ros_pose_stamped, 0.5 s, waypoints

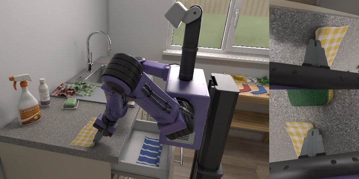R 411 -45 932, 46 -1 -89, -89 2 -46, 2. L 413 140 933, 46 -1 -89, 89 -2 47, 2. Base. Camera 97 902 1555, 17 -90 -41, -98 -21 4
right_pose: {position: {x: 0.4109, y: -0.0447, z: 0.9323}, orientation: {x: -0.681, y: 0.693, z: -0.169, w: 0.165}}
right_gripper: {position: 0.0021}
left_pose: {position: {x: 0.4131, y: 0.1396, z: 0.9325}, orientation: {x: 0.693, y: 0.680, z: 0.166, w: 0.172}}
left_gripper: {position: 0.0021}
base: {forward: 0.0000, left: 0.0000, turn_left: 0.000}

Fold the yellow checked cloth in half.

right_pose: {position: {x: 0.4073, y: -0.0437, z: 0.9343}, orientation: {x: -0.691, y: 0.704, z: -0.117, w: 0.117}}
right_gripper: {position: 0.0262}
left_pose: {position: {x: 0.4106, y: 0.1397, z: 0.9338}, orientation: {x: 0.705, y: 0.690, z: 0.115, w: 0.117}}
left_gripper: {position: 0.0264}
base: {forward: -0.0002, left: 0.0000, turn_left: 0.000}
